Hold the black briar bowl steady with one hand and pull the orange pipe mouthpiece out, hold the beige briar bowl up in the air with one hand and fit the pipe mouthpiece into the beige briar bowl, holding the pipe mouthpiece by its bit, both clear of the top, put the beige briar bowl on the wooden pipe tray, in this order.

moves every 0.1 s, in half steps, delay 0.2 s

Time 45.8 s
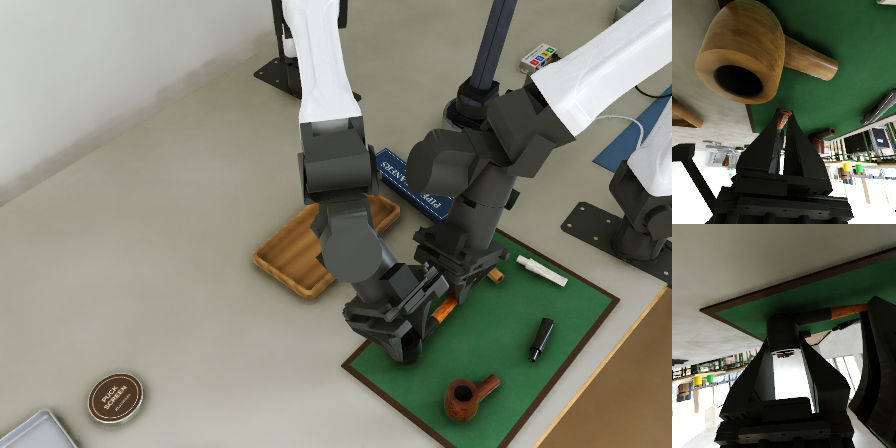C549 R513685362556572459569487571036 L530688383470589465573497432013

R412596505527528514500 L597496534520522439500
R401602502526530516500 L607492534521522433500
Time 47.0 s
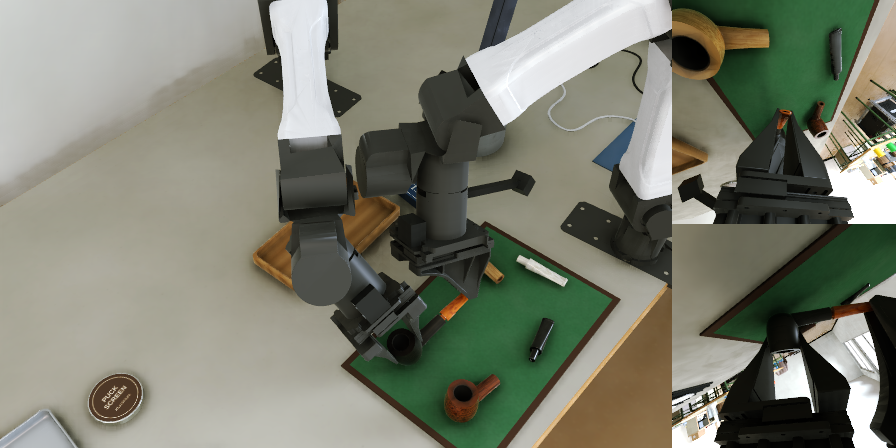C549 R511685361562569462575464556036 L533681380501591458544462419013

R364620492 L615478516484518423500
R367620494512524542500 L590488509494508445500
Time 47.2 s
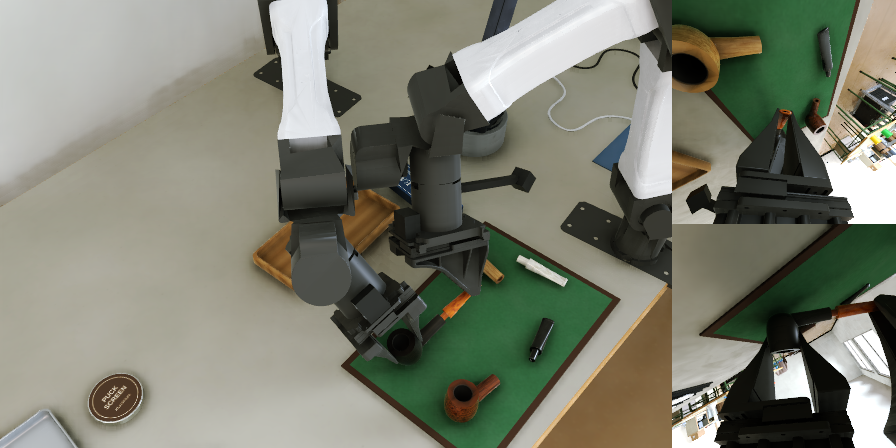C549 R512685361562568462575464556036 L535680381506588452537454420013

R380620504515520541500 L552496505506498476500
R397618511 L531498509515492496500
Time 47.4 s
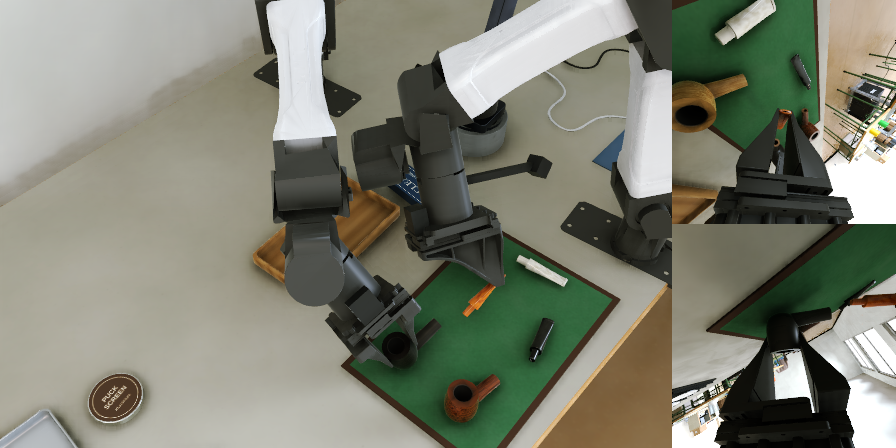C549 R509685359561568459576465555036 L543679382521582447522443421013

R408618516520516539500 L520498509517488505500
R411618520 L512500507516488509500
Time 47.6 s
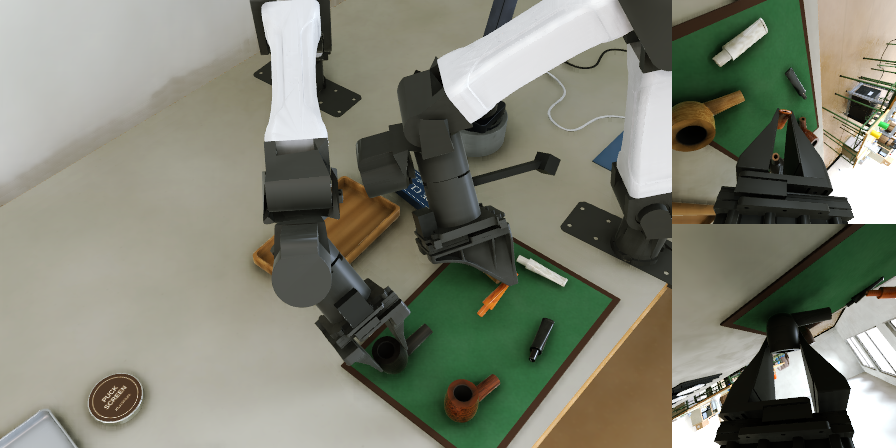C549 R507685358561567458576467556036 L547680383525584451522446419013

R412616520521516536500 L506502507515488511500
R414616521 L502504505516488514500
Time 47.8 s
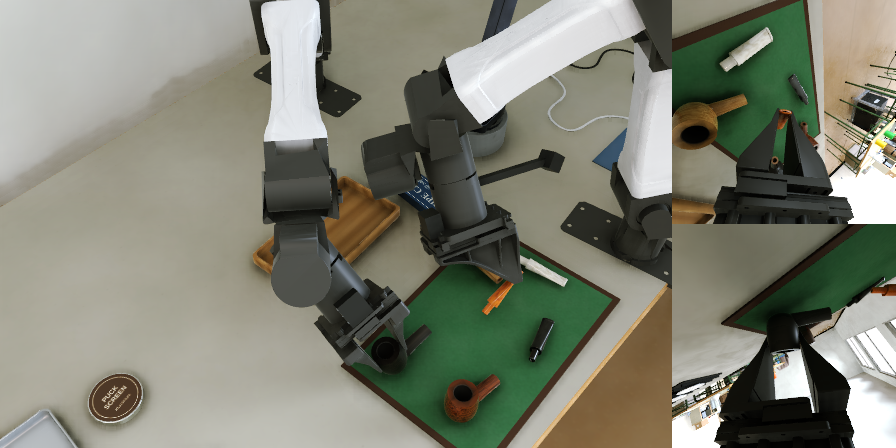C549 R507685358561568458576467556036 L548679383524587457527451417013

R417616520 L502504505516488514500
L501504507516488514500
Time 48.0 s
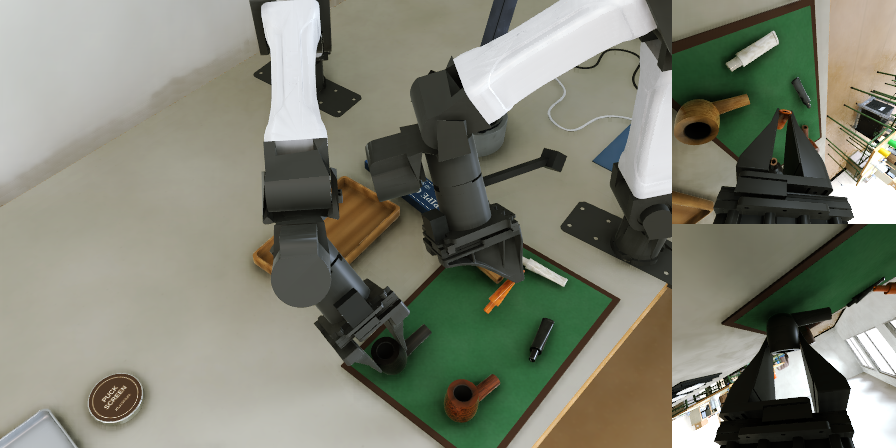C549 R507685358561567458576467556036 L548680384523589461531455416013

L501504507517488512500
L503504508517488512500
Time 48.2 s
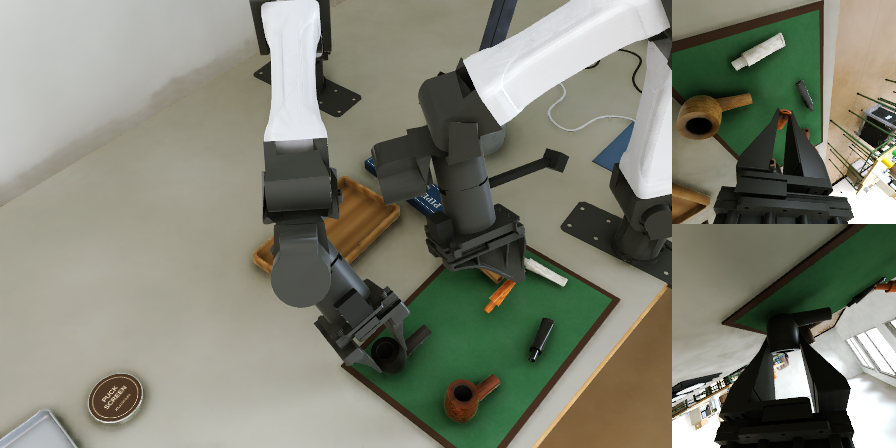C549 R507685358560568458576467556036 L549680384521592466536461416013

L503504508517488512500
L503502508517490512500
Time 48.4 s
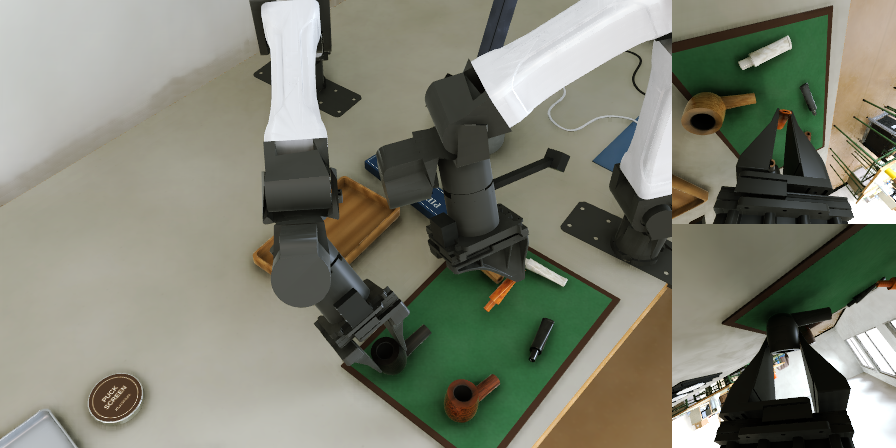C549 R507685358560568458576467556036 L549681385518594472541467415013

L500502509517490512500
L500502509517488512500
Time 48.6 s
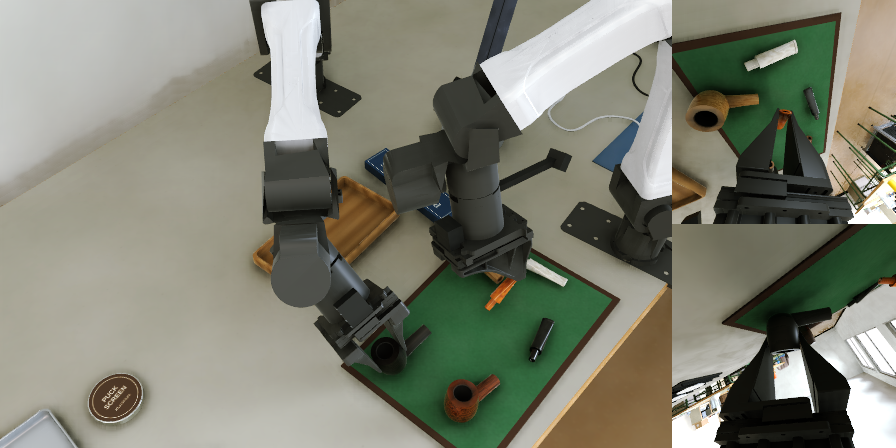C549 R507685358560568458576467556036 L549681386516596478546473415013

L500502511515488511500
L501500507512492507500
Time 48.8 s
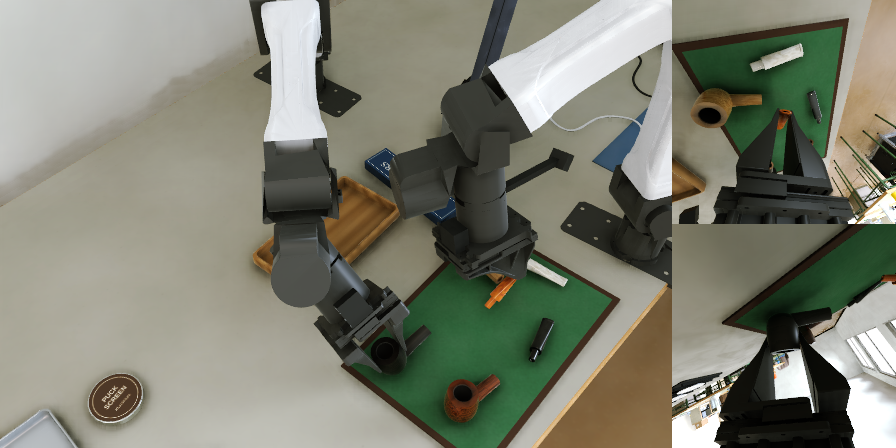C549 R507685358560568458576467556036 L549681387512598485551481416013

hold
L500500500
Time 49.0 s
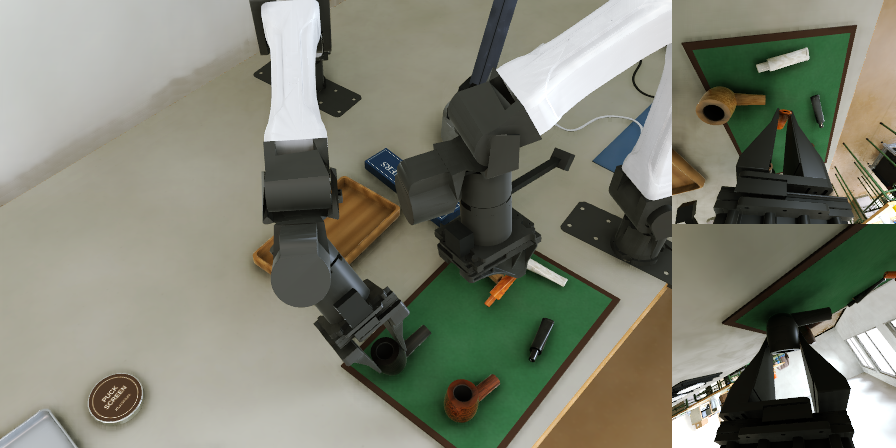C549 R507685358560568458576467556036 L549681387510599489553485417013

hold
hold
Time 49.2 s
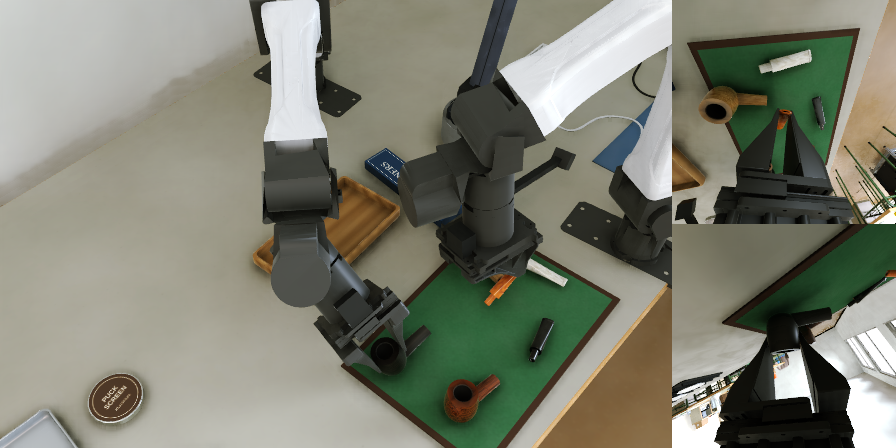C549 R507685358560568457576467556036 L549681388510599490554486417013

R436604526516506538500 L508488497
R454592530511498540500 L518474493502502501500
R469580530506492540500 L524460484499508502500
R481568529504490535500 L526454476495518507500
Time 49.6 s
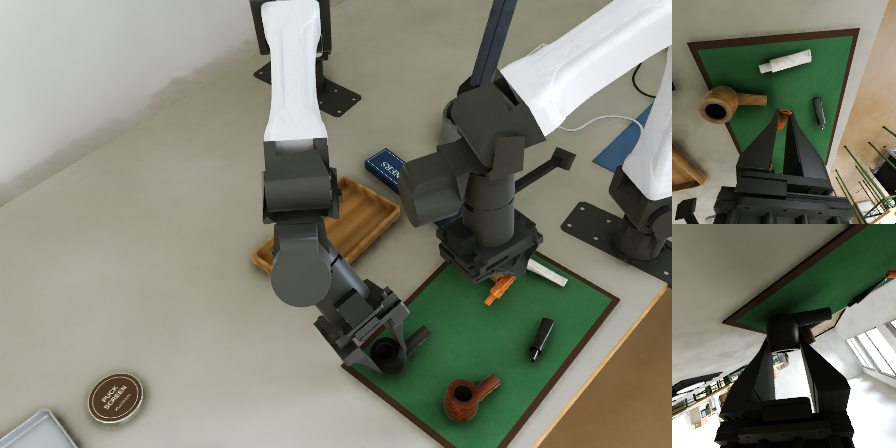C549 R507685358560568457576469557036 L549681387510599490554486417013

R492556529502488529500 L521462472493526512500
R501544529500486524500 L518476473493530516500
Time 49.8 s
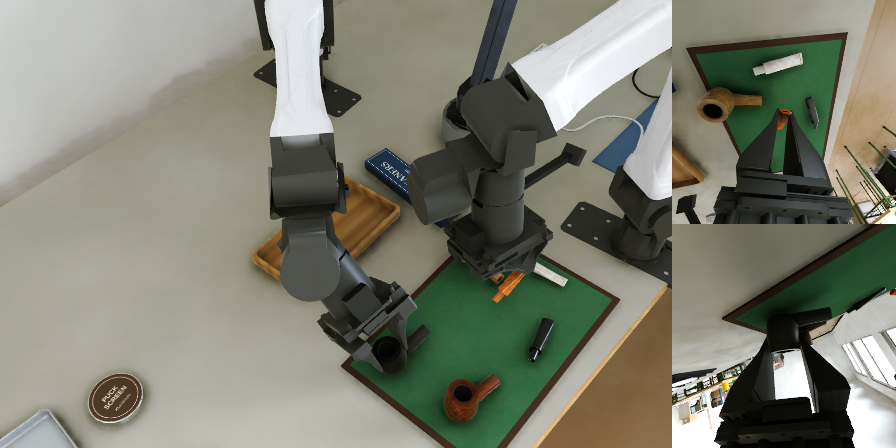C549 R508685359558569457575476562036 L552678386510599490552487416013

R508532527497486521500 L520488478494532515500
R516522529495484517500 L523494482495532515500
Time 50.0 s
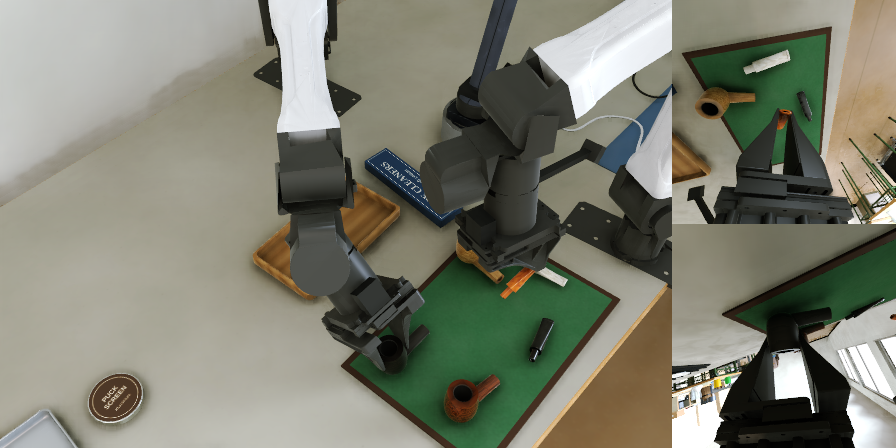C549 R509685359557570457572482567036 L554674384505599487546486412013

R523512528492482514500 L519494482495532515500
R529504524491482511500 L516496483495532515500
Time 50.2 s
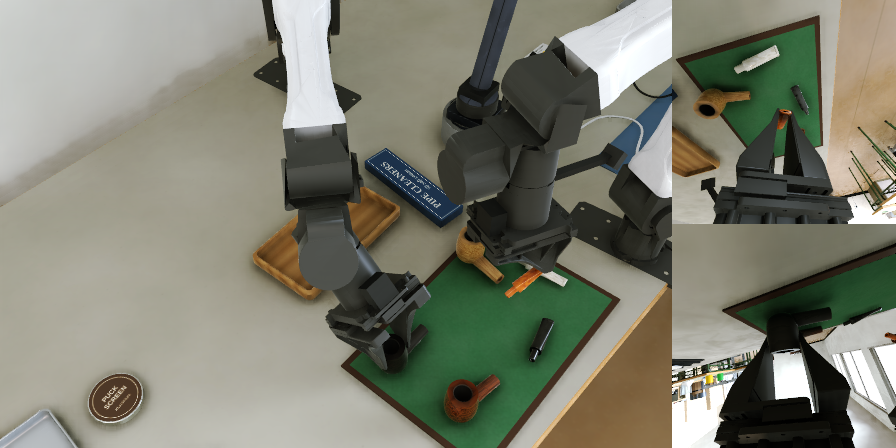C549 R510685360556571456570489571036 L555672381499599485538486408013

R521504518494488508500 L513496481495534515500
R509502510498494505520 L511496481497534516500
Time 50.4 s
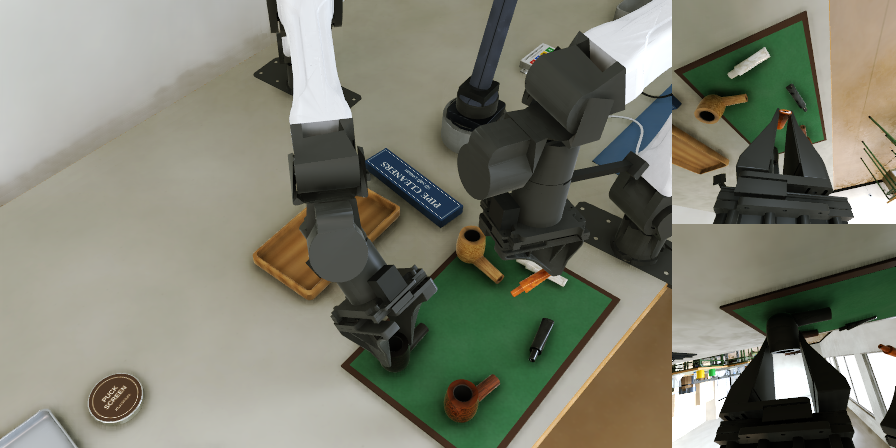C549 R512685361556570456566495575036 L557672380492598484529487405013

L507494479497532516500
R499500506 L504494480497532516500
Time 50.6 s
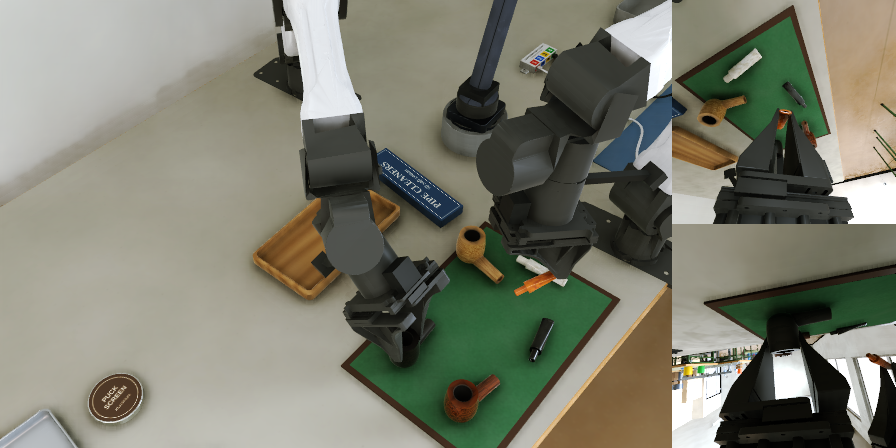C549 R514685362556570457562499579036 L559671378486598484519487403013

R500480504 L502496481499532517500
R501458503 L500498480500532515500
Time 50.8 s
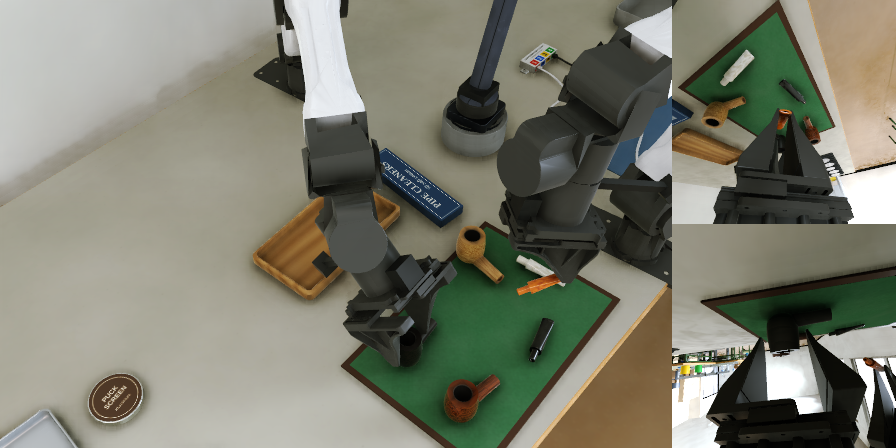C549 R514685362556571457561500579056 L560670376477596485507486401013

R505434504 L496496479500532515500
R510422511497504501506 L493494477502534516500
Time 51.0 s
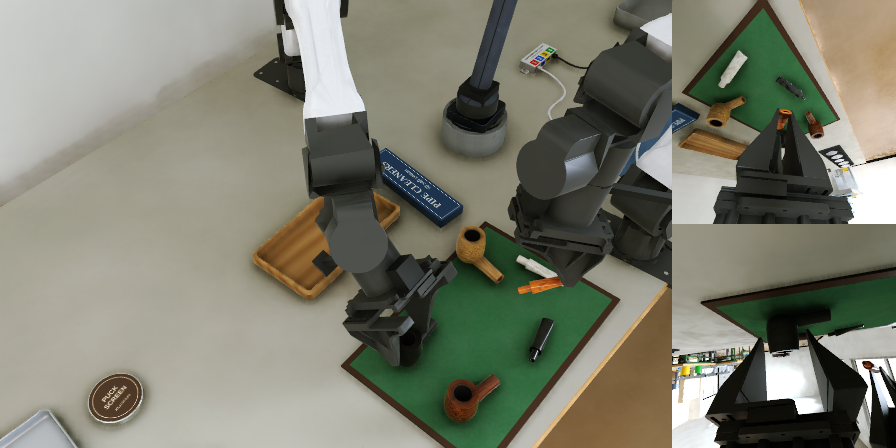C549 R514685363556571457562499579056 L560670374473595487499486401013

R526438535500508500500 L493492477502532516500
R541462560502512501500 L491490476504532515500
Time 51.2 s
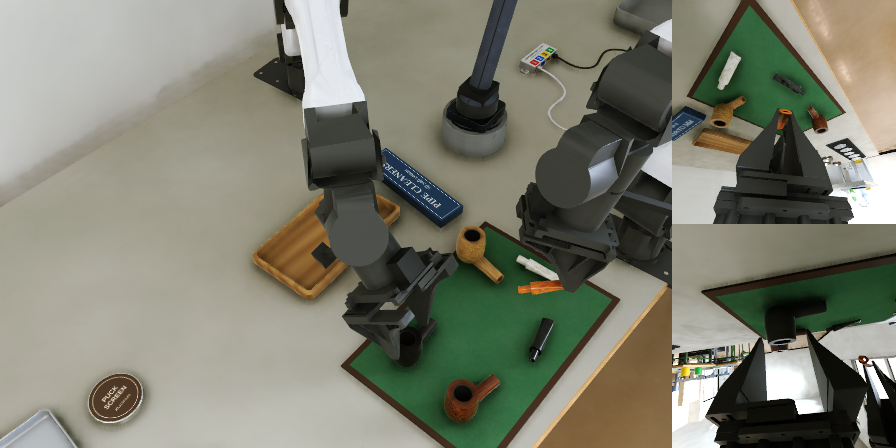C549 R515679364555572458562499579056 L560670372466594491487486402013

R554490581505514502500 L488490477504532515500
R558502591505516502500 L486492476504532515500
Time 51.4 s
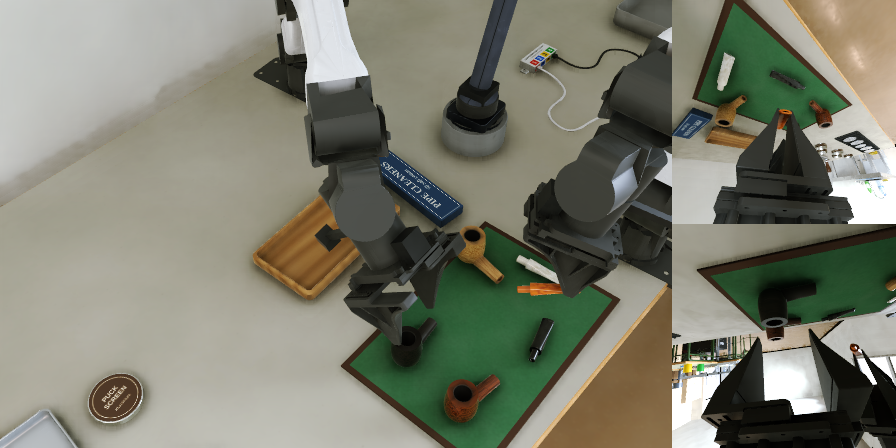C549 R516674366554572456563499577062 L559669370462592495479486403013

R556506592505516502500 L486494476504532515500
R551506592505518504500 L484496476504532515500
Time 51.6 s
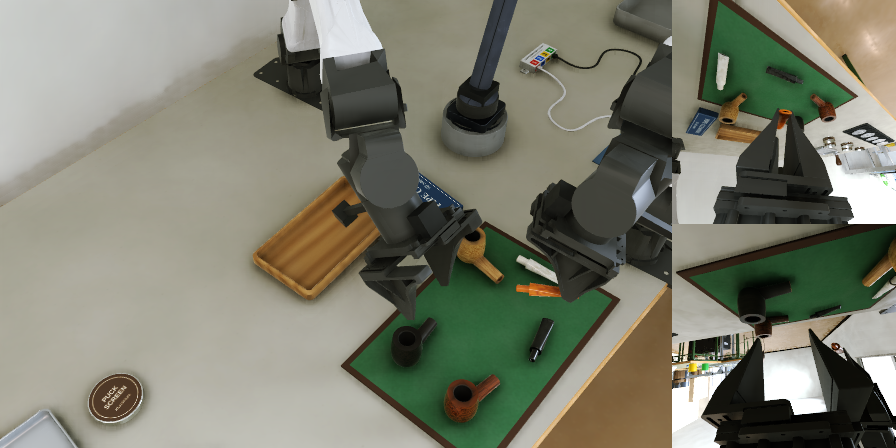C549 R521672373552573455566498575062 L558669368457590501470487406013

R552504591505518504500 L484496476507532514500
R553504589505516502500 L484496478507532514500
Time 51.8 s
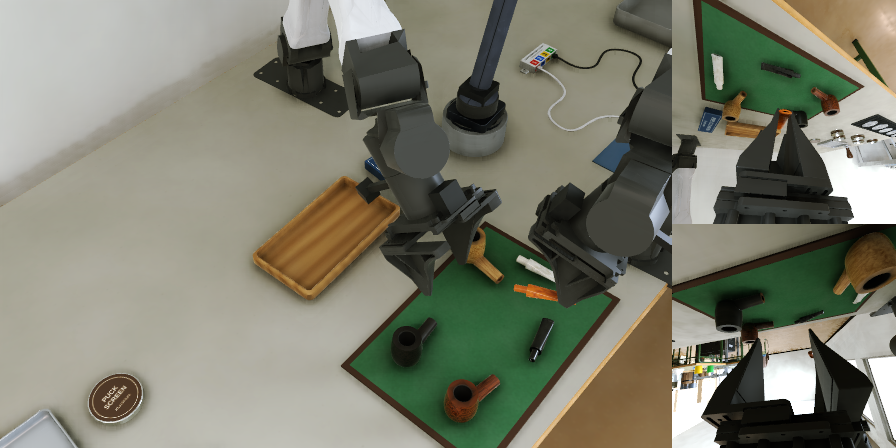C549 R527673382549574454570497571062 L557668366453588507461486409013

R544504574504514502500 L487496481508526512500
R529502552504510502500 L489496486505520509500
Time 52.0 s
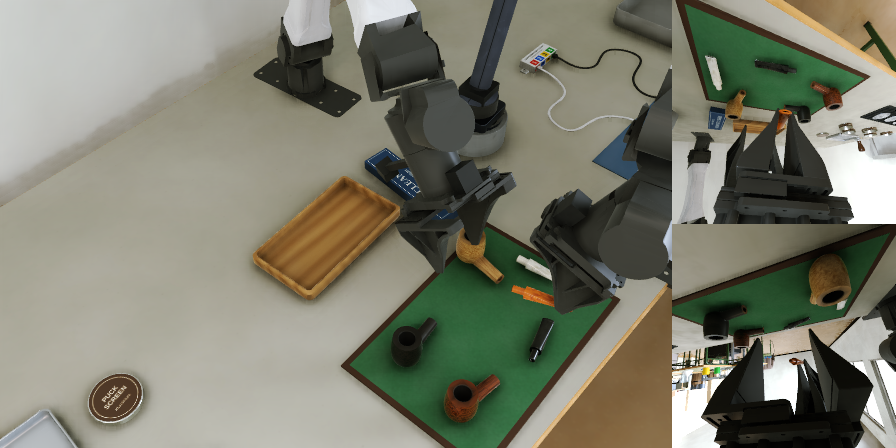C549 R532674390545575453574497567062 L556668364451586513452486413013

R519500532502506501500 L493496490
R511498516 L496496494501506503500
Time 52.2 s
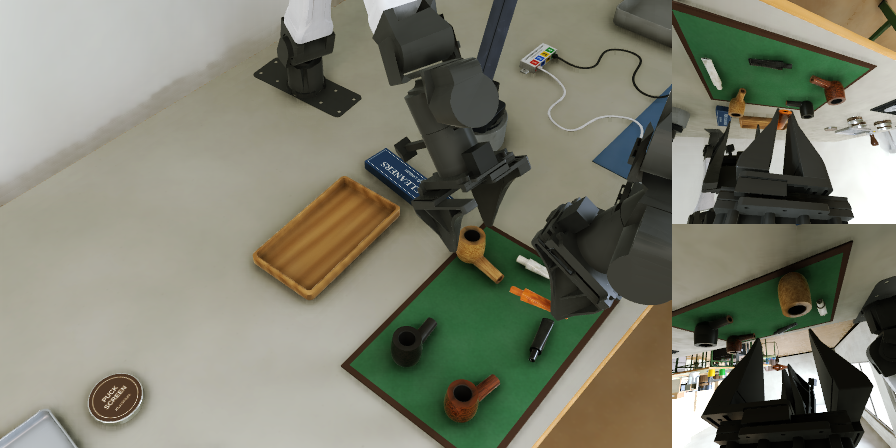C549 R536675397543577452577497564062 L554668362449584520445486418013

R503498508 L499498497
hold
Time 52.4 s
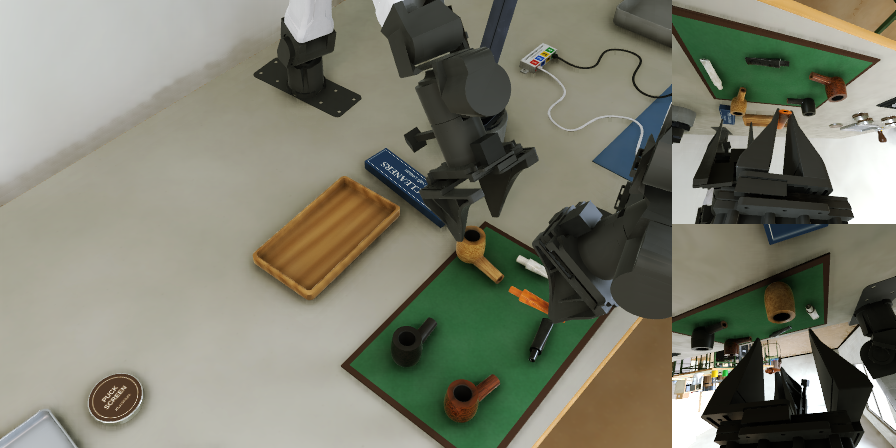C549 R539675401542577452579496562062 L554668361449582523441486420013

hold
hold
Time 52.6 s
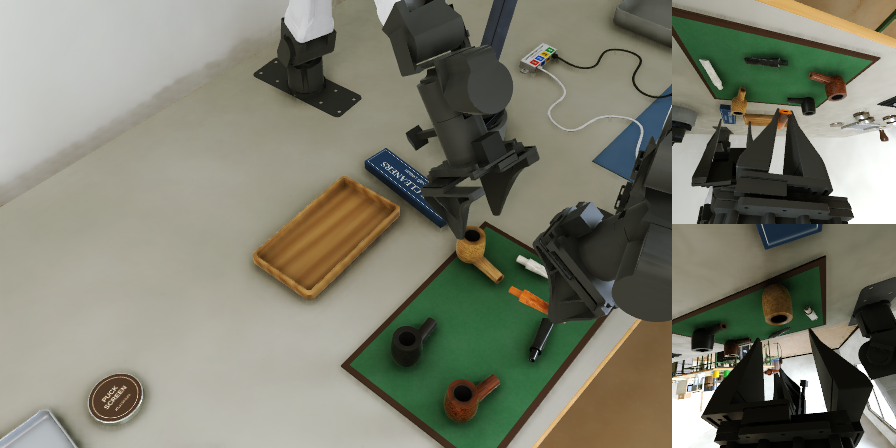C549 R539675402541577452579496562062 L554668361448582524441486421013

hold
R497522501499500502500
R493548501500500504500
R495560502503500503500
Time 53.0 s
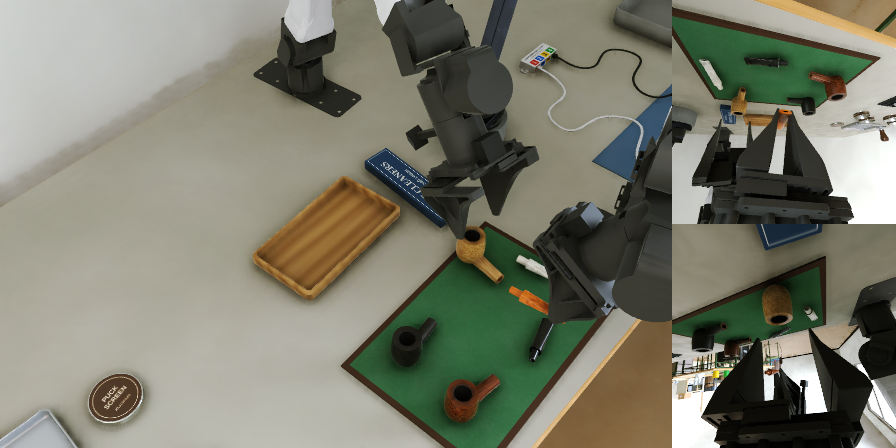C549 R538676401541577452579497561062 L554668361448582524441486421013

R499556502
R500552500
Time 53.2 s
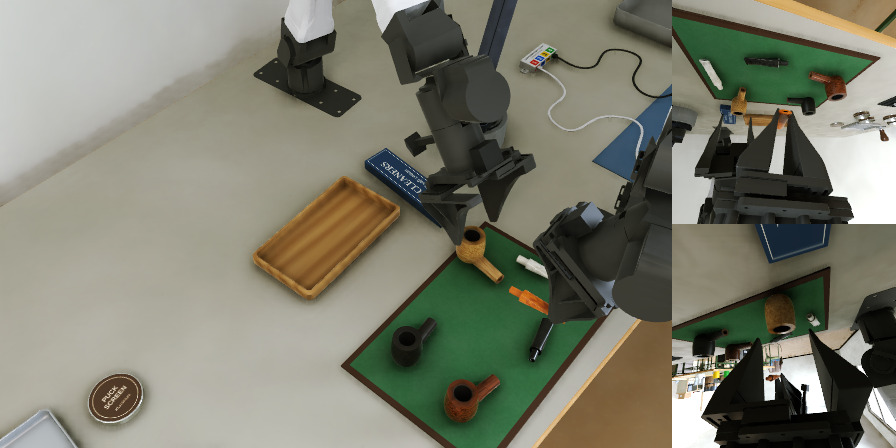C549 R538680402540578452579497561062 L554668361448582524441486421013

R497550501
R497536501
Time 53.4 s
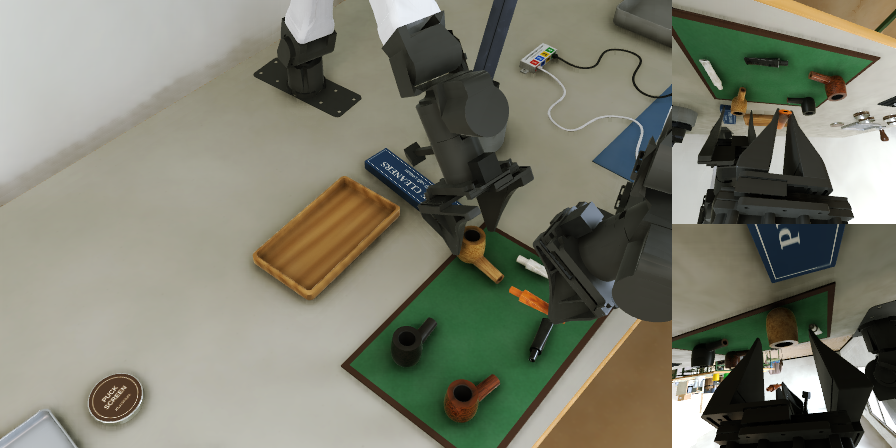C549 R538686401540578452579497561062 L554668361448582524441486421013

hold
hold
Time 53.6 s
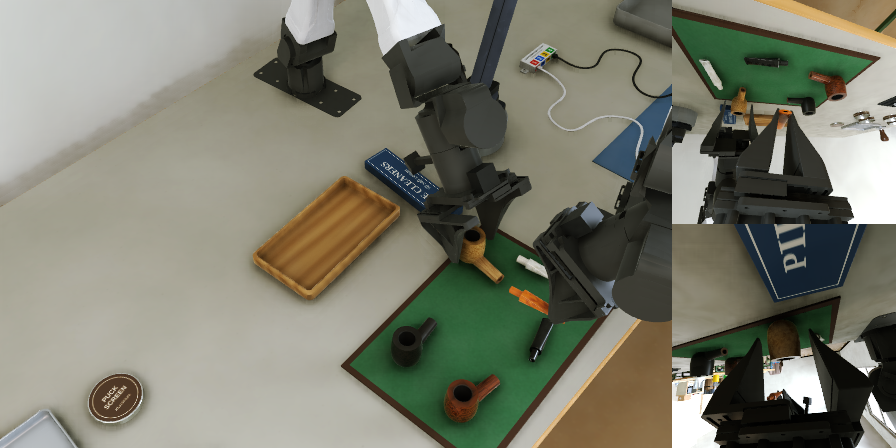C549 R538689402540578453579497561062 L554668361448582524441486421013

R500506500499500502460
R498506499499500502460
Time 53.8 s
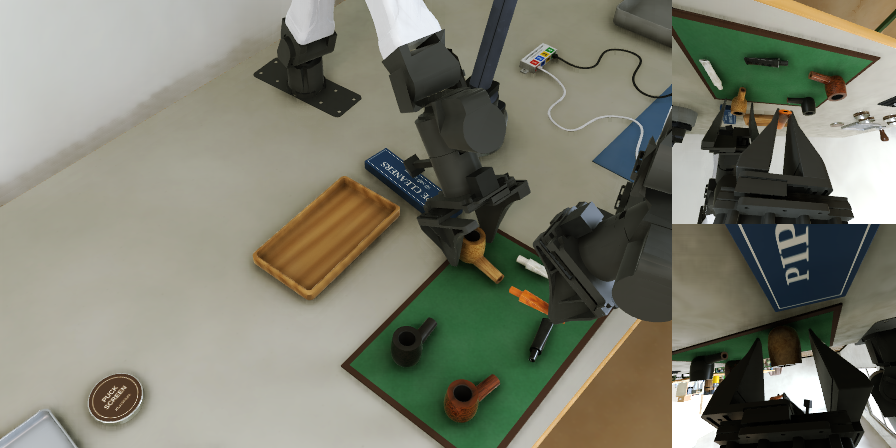C549 R538690402540578453579497561062 L554668361448582524441486421013

R496506500500500500460
R499506502502500501490
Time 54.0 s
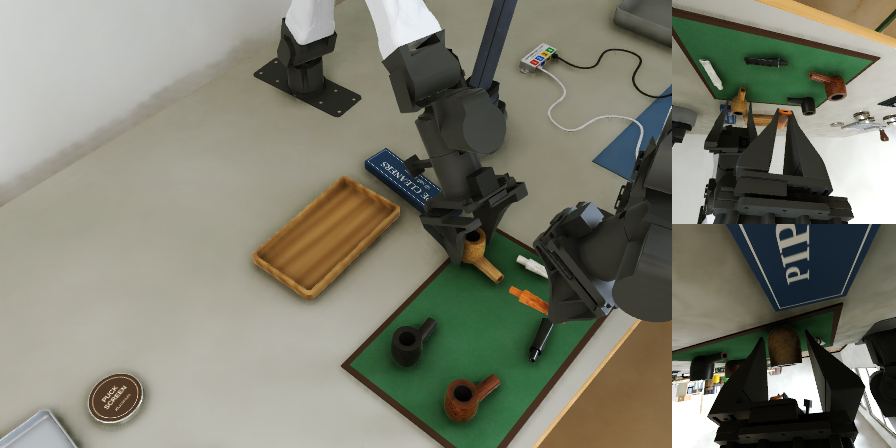C549 R538690401540578452579498561037 L554668361448582524441486421013

R499506502502500501490
R497506501502500501490
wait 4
R501478498500500500500
R502450496498500499500 L495498502
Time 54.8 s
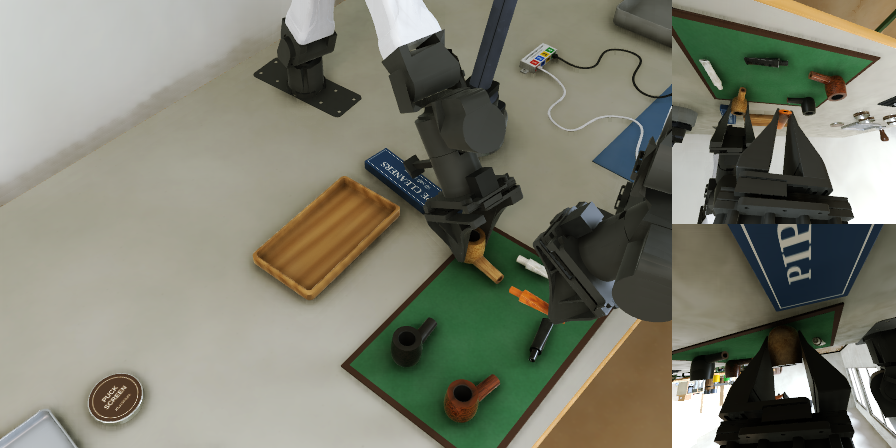C549 R538690401540578452579497561037 L554668361448582524441486421013

R492424494 L477496507500508500500
R481412494 L454496515500518500500
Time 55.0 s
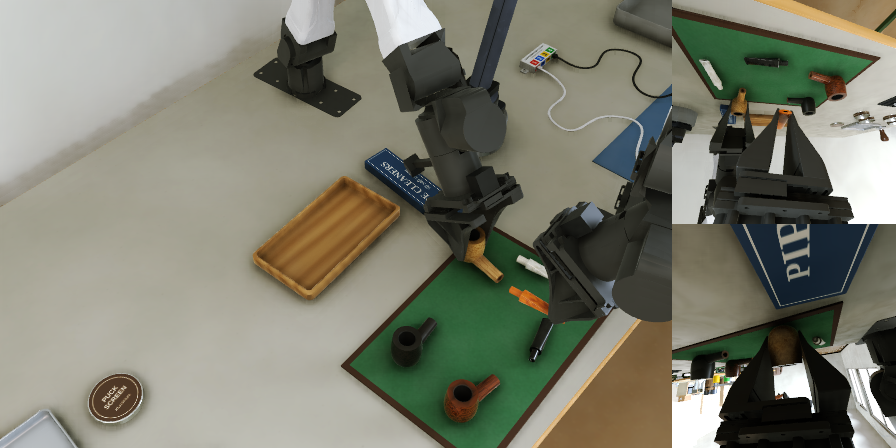C549 R538688402540579453579497561037 L554668361448582524440486421013

R457412494495500498500 L428498525500530500500
R431422494 L415498535500536500500
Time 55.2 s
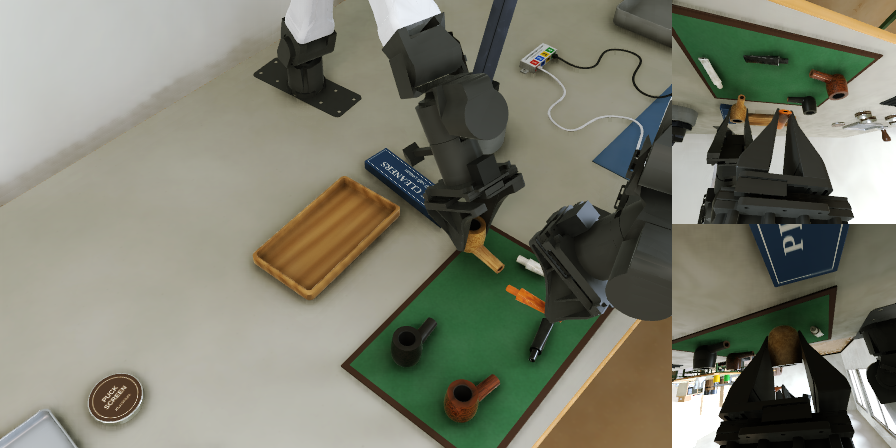C549 R537682402539579453579497561037 L551667362449582525438486423013

R406444500 L416498542500532500500
R395464504500500500500 L427496547498524499500
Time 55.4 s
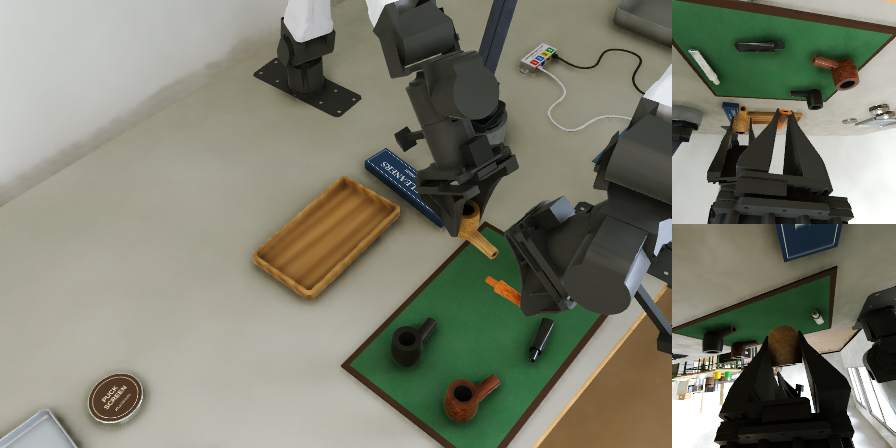C549 R532675401540578452579497561037 L544667365452582531430486429013

R408476505 L451500542
R432480505 L471502535501506498500
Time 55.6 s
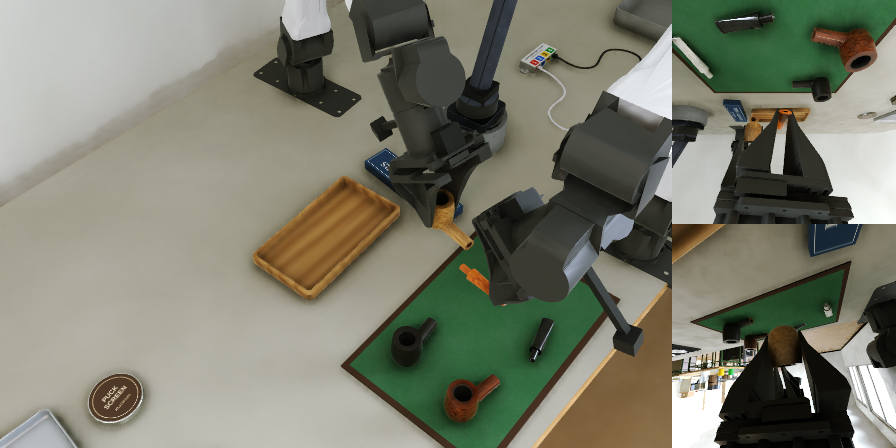C549 R520670401539578452579498561037 L535667370456582536423486438013

R462484503498500499500 L486504522
L494504513
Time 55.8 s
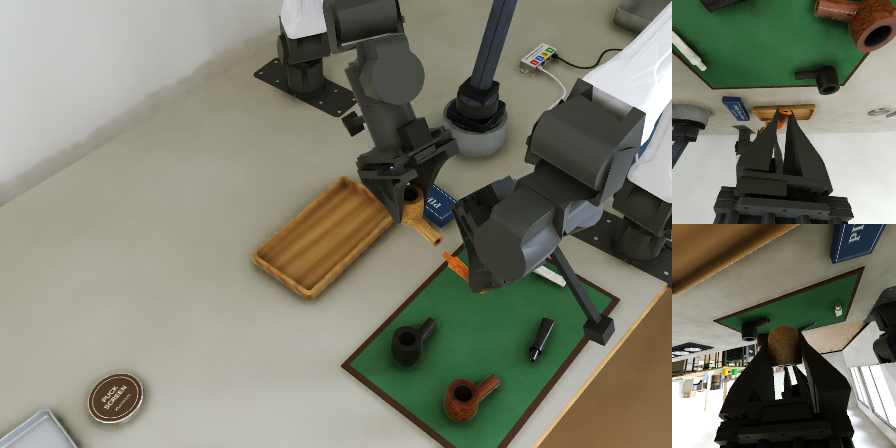C549 R513668401539578452579498561037 L532667374457582537421486440013

hold
hold
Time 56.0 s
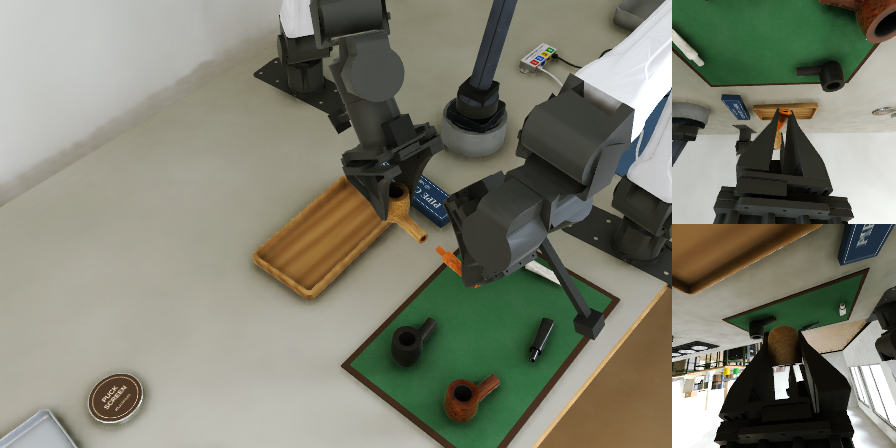C549 R511668401539578451580498561037 L531668375458582538421487440013

hold
L493504510496502505500
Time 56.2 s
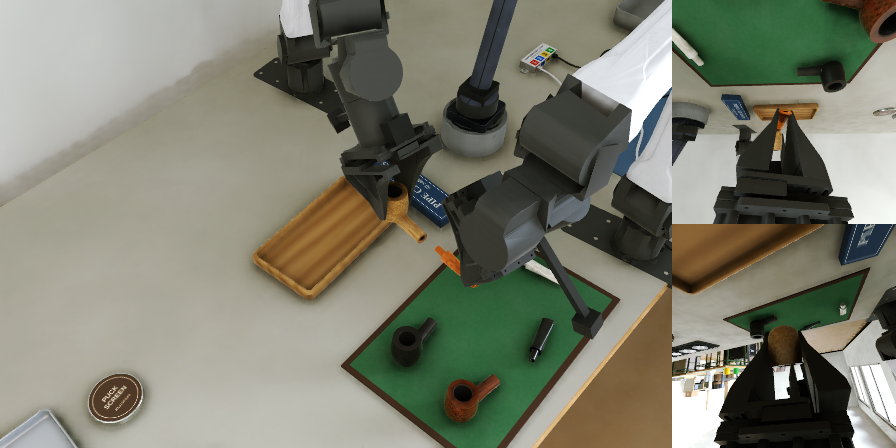C549 R511668401539578451580498560037 L531668375458582538421487440013

L485506520494504508500
R499496502 L484506521494502508500
L487502514
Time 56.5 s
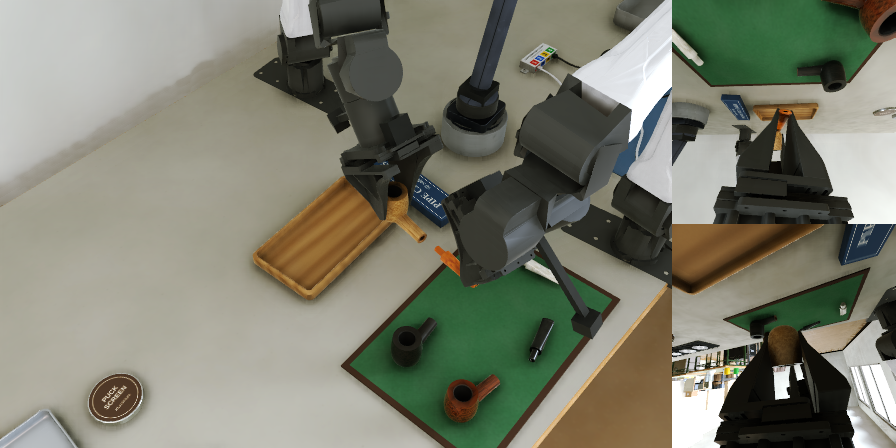C549 R511668401539578452580498560037 L530668376457582537421485441013

L492500509
L494500508
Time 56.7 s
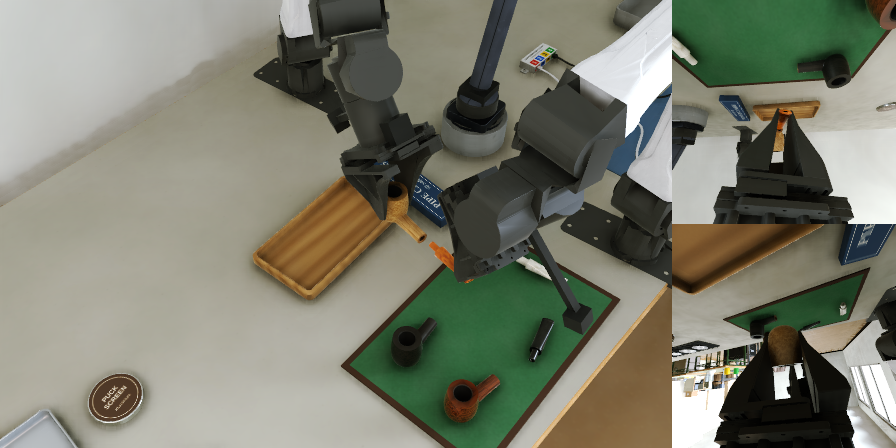C549 R511668401539578451580498560037 L529669378455582537421483442013

L496500509
L495500507
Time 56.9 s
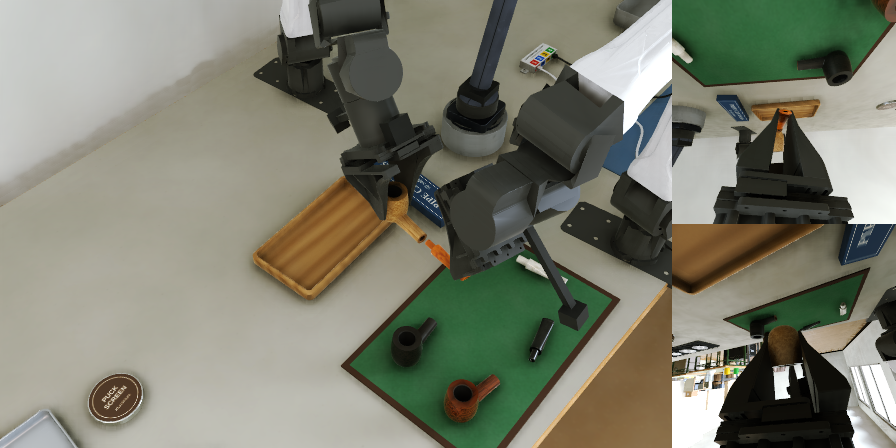C549 R511668401539578451580498560037 L528669379455582536421482441013

L493498506
L492498508
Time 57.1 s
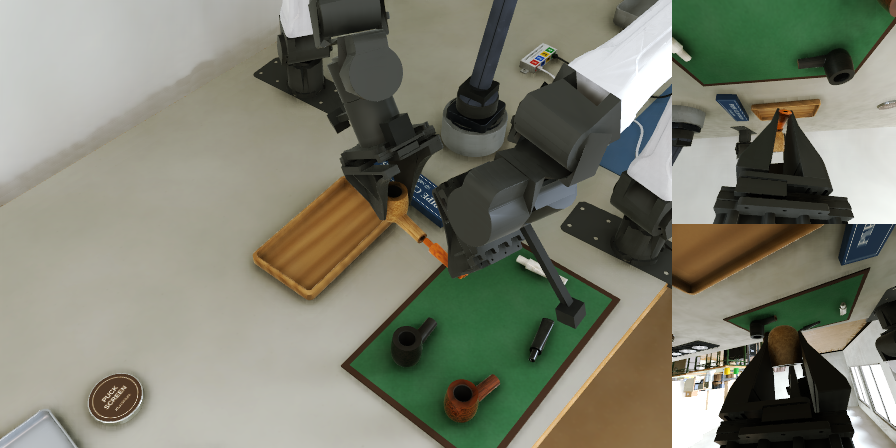C549 R511668401539578451580498560037 L528669379455582536421482442013

L492498509
L488496512
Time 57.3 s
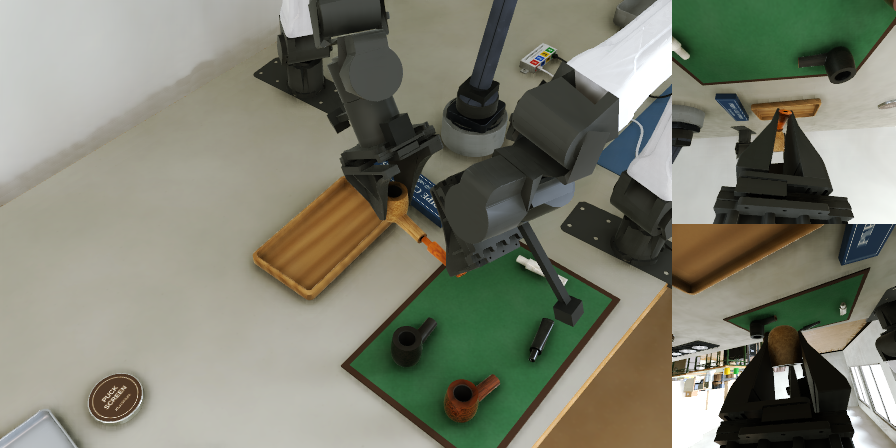C549 R511668401539578452580498560037 L527669380455582536421482441013

L489496510501502503500
hold
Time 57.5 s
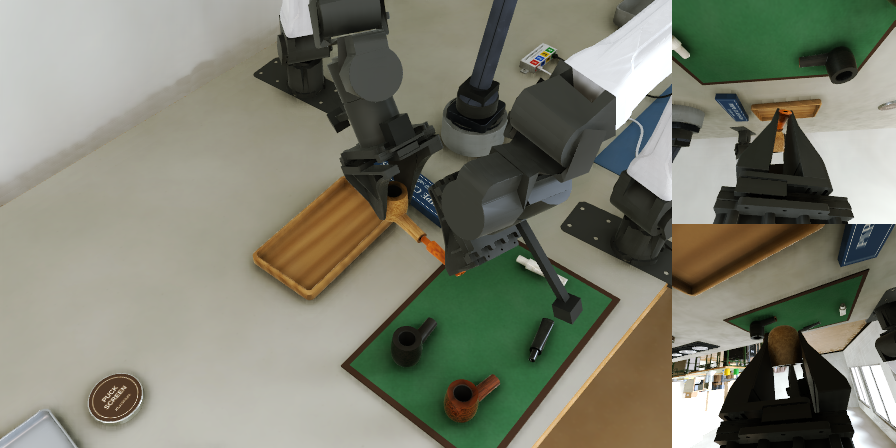C549 R511668402539579452580497560037 L527669381456582535421483441013

hold
L488494503
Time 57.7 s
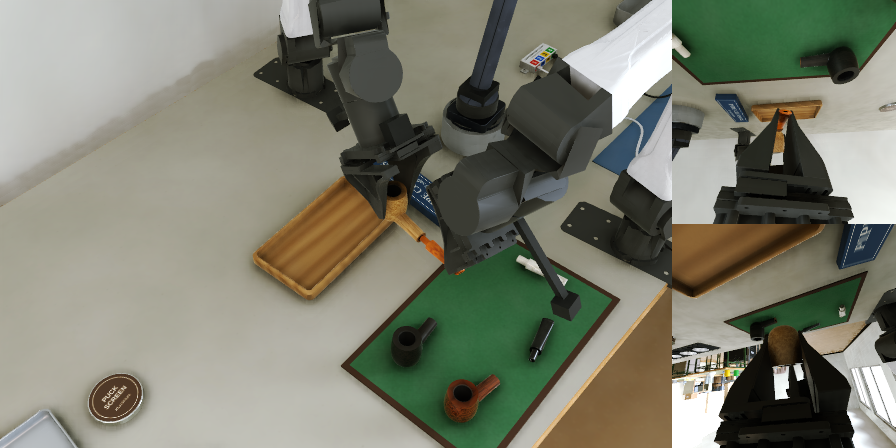C549 R511668402539579453580497560037 L527669381456583535421483441013

L486492502
L484492502
L484492502
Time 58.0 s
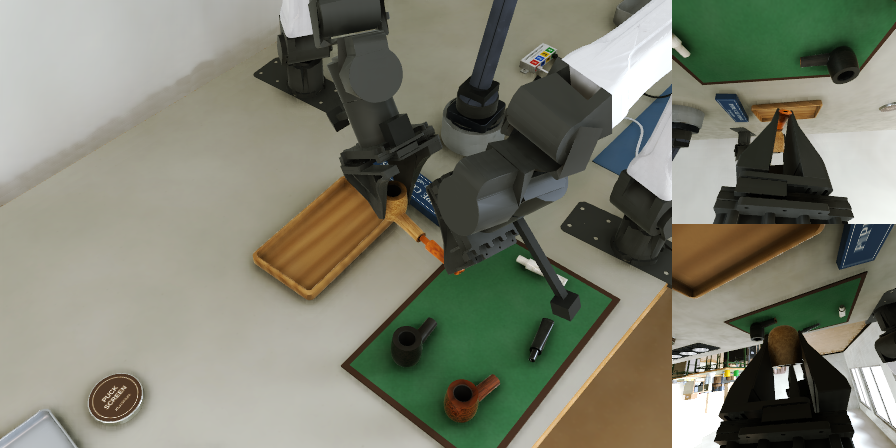C549 R511668402539579453580497560037 L527669381456583535421483441013

L483492504
L482490505
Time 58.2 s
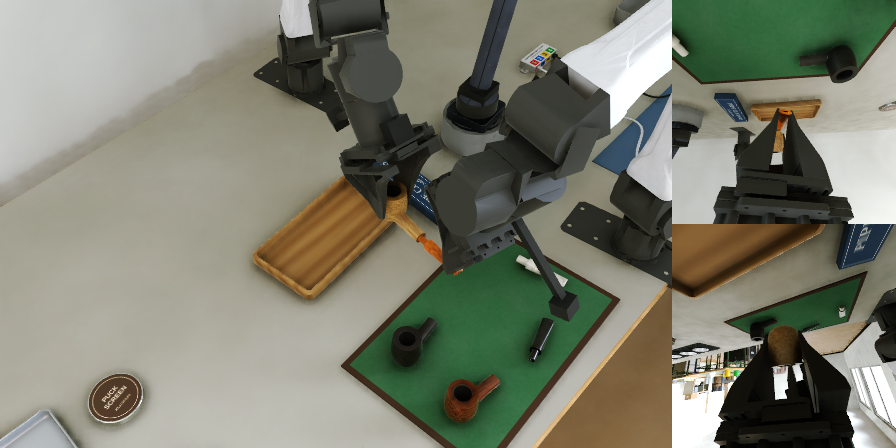C549 R511668402539579453580497560037 L526669381456583535421484441013

L482490512
L480492515
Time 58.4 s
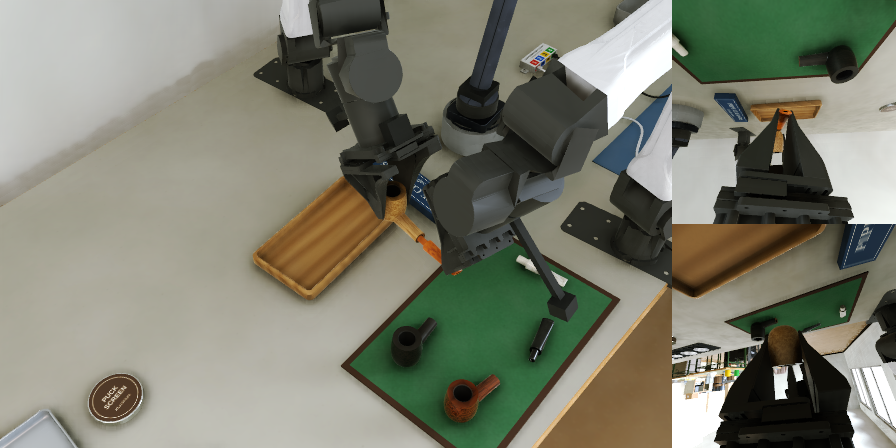C549 R511668402538579453580498560037 L526669381457583535421484441013

hold
L483490510
